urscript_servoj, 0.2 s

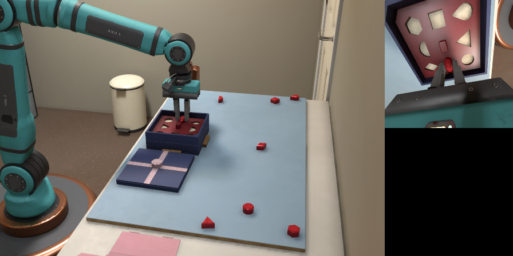R joints -13 0 106 0 73 -84, 635 136 74, 0 0 -100, -99 -13 0, 19. Base. Camera 1129 -1039 695, -32 83 -46, 93 36 -1
servoj([-0.2317, 0.0058, 1.8564, 0.0014, 1.2734, -1.4716])
rq_move(210)
set_base([0.000, 0.000, 0.0000])

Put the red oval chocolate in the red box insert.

servoj([-0.2316, 0.0068, 1.8593, 0.0017, 1.2694, -1.4716])
rq_move(216)
set_base([0.000, 0.000, 0.0001])
